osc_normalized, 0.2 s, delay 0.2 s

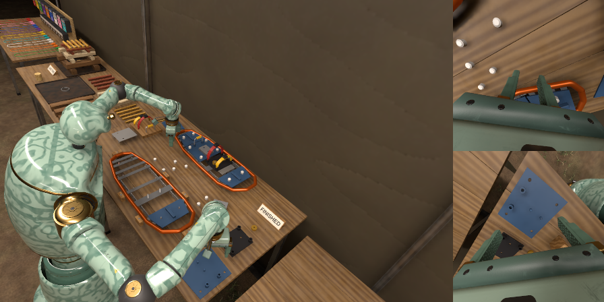R 510 -372 934, 0 0 -100, -96 27 0, 110. L 512 333 889, -1 0 -100, 30 95 0, 36. Base. Camera 283 -866 1829, 33 71 -62, 94 -33 12

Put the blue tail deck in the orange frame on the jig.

[0.000, 0.000, 0.000, 0.000, 0.000, 0.000, -1.00, 0.056, 0.285, -0.013, 0.008, 0.001, 0.143, 0.35, 0.000, 0.000, 0.000]
